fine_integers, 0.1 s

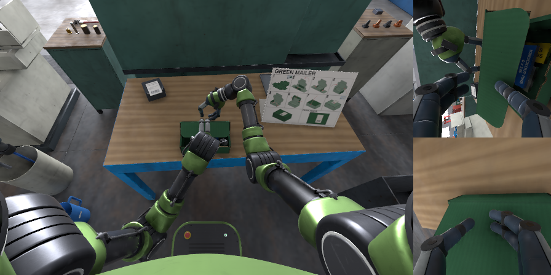R 652 0 963, -3 38 -93, -1 -93 -38, 24, tips 0 -21 145, 12 20 147, -12 21 147. L 526 8 1031, 91 1 -41, -41 -1 -91, 42, tips 0 30 145, 12 -29 146, -12 -29 146. Base. Head 0 58. Camera 103 0 1637, 53 0 -85, 0 -100 0
65209,32,96272,-27551,-13,495,2393,0,-2084,14516,1151,1985,14672,-1152,2054,14680,52623,782,103136,-15231,15014,-9713,4151,0,2999,14537,1152,-2863,14635,-1152,-2862,14650,0,0,0,-4,10120

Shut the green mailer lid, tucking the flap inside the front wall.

64116,14,95391,-27549,-11,511,2400,0,-2057,14493,1151,1975,14677,-1151,2049,14700,51510,361,100539,-15478,15264,-9484,4311,0,3102,14600,1152,-2931,14603,-1151,-2883,14583,8,-7,-4,-18,10129
